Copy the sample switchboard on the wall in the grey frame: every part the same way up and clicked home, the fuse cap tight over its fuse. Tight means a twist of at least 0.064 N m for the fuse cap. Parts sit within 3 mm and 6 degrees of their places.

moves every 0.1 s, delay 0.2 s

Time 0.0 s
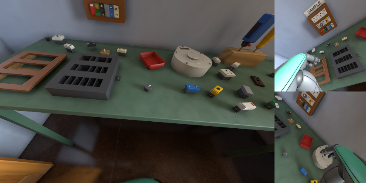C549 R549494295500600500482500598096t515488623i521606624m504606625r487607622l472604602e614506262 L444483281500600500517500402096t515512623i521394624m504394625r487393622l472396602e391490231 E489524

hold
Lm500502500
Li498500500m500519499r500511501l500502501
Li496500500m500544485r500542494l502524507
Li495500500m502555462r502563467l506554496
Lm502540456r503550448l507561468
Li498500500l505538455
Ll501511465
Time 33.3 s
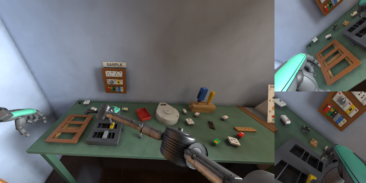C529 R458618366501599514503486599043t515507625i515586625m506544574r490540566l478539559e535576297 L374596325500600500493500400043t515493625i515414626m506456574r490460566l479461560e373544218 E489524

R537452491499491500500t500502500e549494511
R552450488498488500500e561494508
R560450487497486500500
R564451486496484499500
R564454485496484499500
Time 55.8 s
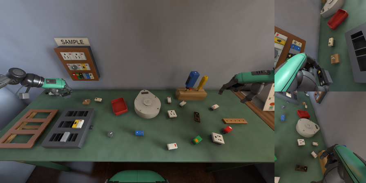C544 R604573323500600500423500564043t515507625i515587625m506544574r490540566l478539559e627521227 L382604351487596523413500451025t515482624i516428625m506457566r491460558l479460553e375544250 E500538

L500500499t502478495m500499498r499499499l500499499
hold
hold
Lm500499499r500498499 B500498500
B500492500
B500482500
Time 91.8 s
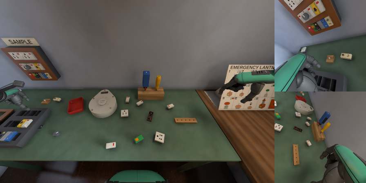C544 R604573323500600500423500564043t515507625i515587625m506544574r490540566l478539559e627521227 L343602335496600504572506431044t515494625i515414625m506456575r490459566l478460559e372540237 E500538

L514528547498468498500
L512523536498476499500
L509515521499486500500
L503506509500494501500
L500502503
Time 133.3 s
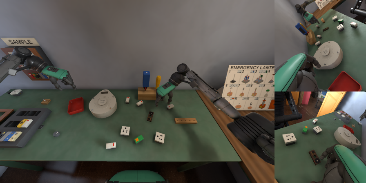C544 R543610343503599490405499469043t515507624i515586626m506544574r490540566l478539560e591570281 L394590350500600500400500490043t515493625i515413626m506456574r490460566l478461559e388550272 E500538

R523512512506495501500
R510509505503497500500
R503504502
hold
hold
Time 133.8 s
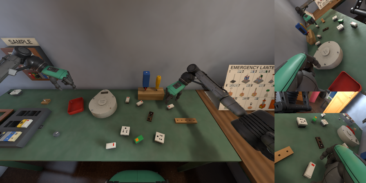C544 R554615349500600500408500461043t515507624i515586626m506544574r490540566l478539560e592569282 L394590350500600500400500490043t515493625i515413626m506456574r490460566l478461559e388550272 E500538

hold
R500509496t500505500i500496500e504501497
R501518493500499500500
R502523494i500496500
R501521497t500504500i500495500
R500515499
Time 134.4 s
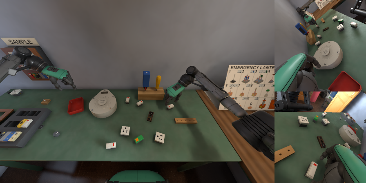C544 R554619348500600500408500461037t515511624i515583626m506544574r490540566l478539560e592570280 L394590350500600500400500490043t515493625i515413626m506456574r490460566l478461559e388550272 E500538

R500508499t500504500i500495500
Rt500503500i500495500
Rt500504500i500494500
Rt500504500i500494500
Rt501500500i500497500
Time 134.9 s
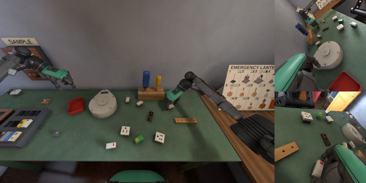C544 R554625347500600500408500461029t514516624i515576626m506544574r490540566l478539560e592571280 L394590350500600500400500490043t515493625i515413626m506456574r490460566l478461559e388550272 E500538

Rt501507499i501492498m500500499r500500499l501500499
R500499500t501516497i502484496m500500497r500500497l501500497
R500496500t502523495i503479494
R500490500m500500497r500500497l500500497
R500478500t501522495i502479494m500500497r500500497l500500498
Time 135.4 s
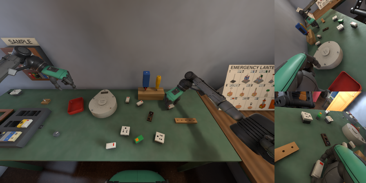C544 R554625347500600500408500461025t515517624i515572625m507544572r490540564l479539558e592571280 L394590350500600500400500490043t515493625i515413626m506456574r490460566l478461559e388550272 E500538

R500466500m500500497r500500497l500500498
R500460500m500500497r500500497l501501498
R500461500
R500472500i504479495m500500497r500501497l500501498
R500485500
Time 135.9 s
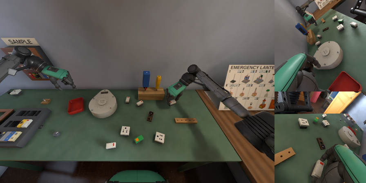C544 R554610347500600500408500461025t515518624i514572625m507544567r490540560l479540554e594567280 L394590350500600500400500490043t515493625i515413626m506456574r490460566l478461559e388550272 E500538

R500494500m500500497l500500498
hold
Ri502478494m500501498r499501499l500501499
hold
hold
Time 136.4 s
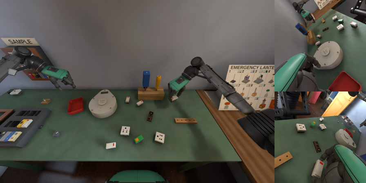C544 R554604347500600500408500460025t514518624i516572625m507544564r490541557l479541552e595566281 L394590350500600500400500490043t515493625i515413626m506456574r490460566l478461559e388550272 E500538

Rr500502499 B500503500
B500509500
B500517500
B500524500
B500531500
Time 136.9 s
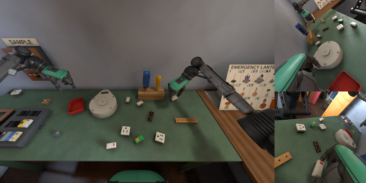C544 R554604347500600500408500461025t514518624i515572625m507545563r490543556l478542551e592566281 L394590350500600500400500490043t515493625i515413626m506456574r490460566l478461559e386550272 E500538

B500537500
B500542499
B500547499
B500552500
B499556500
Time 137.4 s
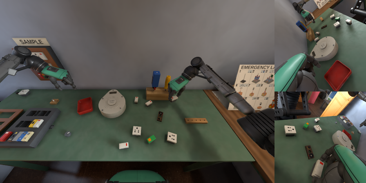C544 R554604347500600500408500461025t514518624i515572625m507545563r490543556l478542551e592566281 L394590350500600500400500490043t515493625i515413626m506456574r490460566l478461559e385550272 E500538

B499560500
B500562500
B500564500
R500500500 B500565499
B500565499
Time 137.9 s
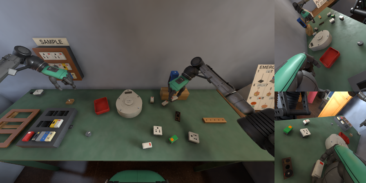C544 R554604347500600500408500460025t514518624i515572625m507545563r490543556l478542551e591566281 L394590350500600500400500490043t515493625i515413626m506456574r490460566l478461559e385550272 E500538

B500563500
B499562500
B500560499
B500557499
B500553500
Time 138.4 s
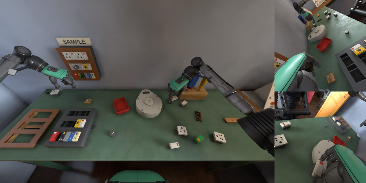C544 R554604347500600500408500460025t514518624i515572625m507545563r490543556l478542551e592566281 L394590350500600500400500490043t515493625i515413626m506456574r490460566l478461559e385550272 E500538

B499548500
Rt503521495 B500543500
B500537500
B500531500
B500525500
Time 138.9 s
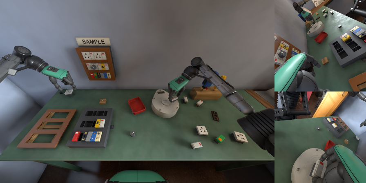C544 R555604347500600500408500460025t515518624i515572625m507545563r490543556l478542551e593566281 L394590350500600500400500490043t515493625i515413626m506456574r490460566l478461559e387550272 E500538

B500518500
B500511500
hold
hold
hold
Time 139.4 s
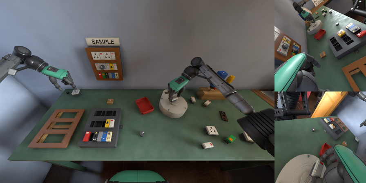C544 R555604347500600500408500460025t516518624i515572625m507545563r490543556l478542551e595566281 L394591350500600500400500490043t515493625i515413626m506456574r490460566l478461559e389550272 E500538

hold
hold
R495499499500503500500
R488500498500507500500t501521496
R473500494501516500500
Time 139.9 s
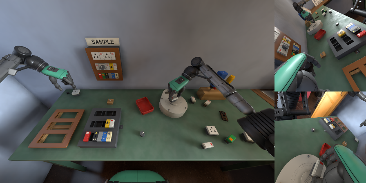C544 R554604347500600500408500461025t516518624i515572625m507545563r490543556l478542551e595566281 L394590350500600500400500490043t515493625i515413626m506456574r490460566l478461559e388550272 E500538

R456500492501526500500
R443500489501535500500
R435499487501540500500
R431499487501542500500
R430499487502542500500
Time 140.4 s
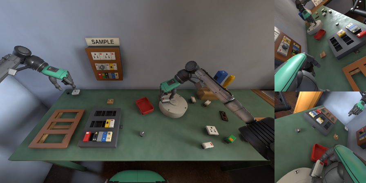C544 R534604343501600500400501503025t515518624i515572625m507545563r490543556l478542551e596574274 L394590350500600500400500490043t515493625i515413626m506456574r490460566l478461559e388550272 E500538

R430499487502542501500
R431499487502543501500
R431498488502543501500
R430497488502542501500
R430497488502542500500
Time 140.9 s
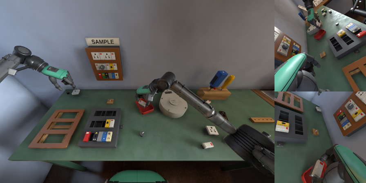C544 R499605336501600499429501570025t515518624i515572625m507545563r490543556l478542551e580583276 L394590350500600500400500490043t515493625i515413626m506456574r490460566l478461559e388550272 E500538

R433499488502541500500
R444504490502535499500e430496506
R457509492502526499500e450488507
R476511495502516499500e473489506
R490510498501507500500t500522495e491494504
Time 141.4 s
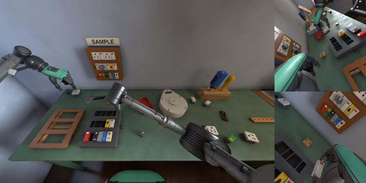C544 R466606330500600499489501599025t515518624i515572625m507545563r490543556l478542551e545584281 L394590350500600500400500490043t515493625i515413626m506456574r490460566l478461559e388550272 E500538

R498506499
R500502500
hold
hold
R501503502499501501500
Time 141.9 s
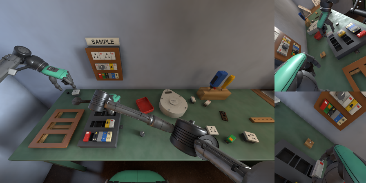C544 R462610329500600500499500600025t514518624i515572625m507545563r490543556l478542551e542583282 L394590350500600500400500490043t515493625i515413626m506456574r490460566l478461559e388550272 E500538

R503507503499502501500e504498503
R502509503499502501500e505496505
R501508501e505496504
R500507500e504497503
R500507499e504496504
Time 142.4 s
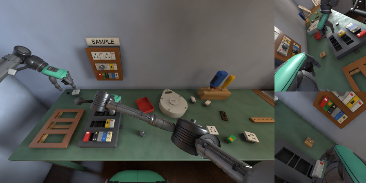C544 R462612330499600499501501600025t514518624i515572625m507545563r490543556l478542551e544582283 L394590349500600500400500490043t515493625i515413626m506456574r490460566l478461559e388550272 E500538

R500506500e503496504
R501504500e503496503
R501504500t503522495e502498502
R500504500
R500504500
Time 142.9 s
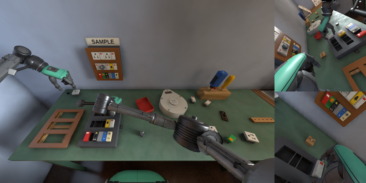C544 R462616330499600499502501600025t514518624i515572625m507545563r490543556l478542551e546580285 L394590350500600500400500490043t515493625i515413626m506456574r490460566l478461559e388550272 E500538

hold
hold
hold
R500502499t501511498i501489498
R500504499500499500500t499500500i500499500
R500505499t500499500i500501500
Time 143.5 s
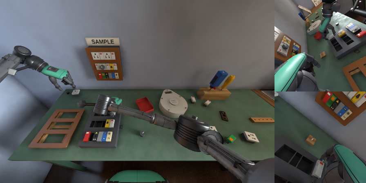C544 R462617330499600499501501600025t514518624i515572625m507545563r490543556l478542551e546580284 L394590350500600500400500490043t515493625i515413626m506456574r490460566l478461559e388550272 E500538

R500503500t500498500i500501500
R500496500t500498500i500501500
R500487502t500497500i500502500
R500482507503501500500t501494500i501508500m500499504r500498503l500498502
R501482512506501500500t501496500i500507500m500498507r500497504l501498503
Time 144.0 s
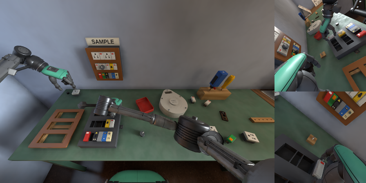C544 R462617330499600499501501600029t514515624i515575625m507545563r490543556l478542551e546580285 L394590349500600500400500490043t515493625i515413626m506456574r490460566l478461559e388550272 E500538

R501488517509501500500i500504500m500499508r500498507l501498506
R501495518509500500500m500500506
R500500513507500500500t500501500m500501504r500499503
R500503506m500500503r500500502l500500502
R500507501r500500502l500500502
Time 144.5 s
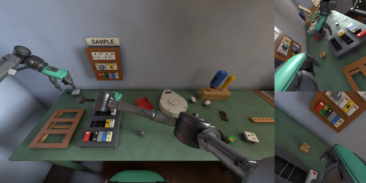C544 R463611338499599511502489599036t515511624i515582625m507543572r490540563l479539557e546578286 L394590350500600500400500490043t515493625i515413626m506456574r490460566l478461559e388550272 E500538

R501510500r500500502
R501513500
R500512501r500500501
R501512500t501501501
R501511501
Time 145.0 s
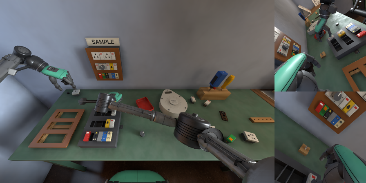C544 R462614339498599512502488599036t514511624i515582625m507543574r490540566l479539559e545579286 L394590350500600500400500490043t515493625i515413626m506456574r490460566l478461559e388550272 E500538

R501508501t502502501
Rt503502501
hold
Rt503502500
Rt504498500i500504500
R501504501t504497500i500505500e502498501
R502499501t504496501
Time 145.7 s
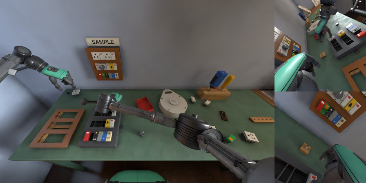C544 R462615339498599511501489599036t514511624i515582625m507543574r490540566l479539559e545579286 L394590350500600500400500490043t515493625i515413626m506456574r490460566l478461559e388550272 E500538

R504490501
R510481500501502500500t502497500
R525483501500504501500t499500499
R541491502500507502500t498500499
R555498504499509503500e543505496
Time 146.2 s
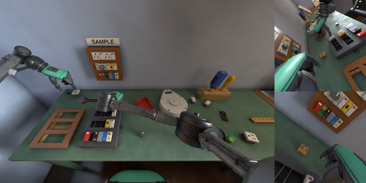C544 R466610339499599512503488599043t518506625i515587625m507543574r490540566l479539559e550578287 L394591350500600500400500490043t515493625i515413626m506456574r490460566l478461559e388550272 E500538

R561499505499510503500e549503493
R565500506499511503500t499500500e550503489
R565500505499511503500e548502485
R565500505498511502500e547499482
R565500505499511502500e545496480
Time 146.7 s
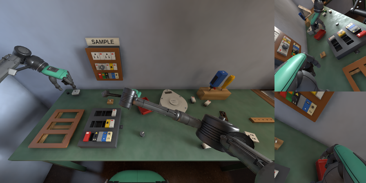C544 R495609342495599512521490597043t515507624i515587625m507543574r490540566l479539559e575580282 L394590349500600500400500490043t515493625i515413626m506456574r490460566l478461559e388550272 E500538

R565500505499511503500e545493478
R565500505499511503500
R565500505499510503500
R564501504500510502500
R564500504500511502500e536482474
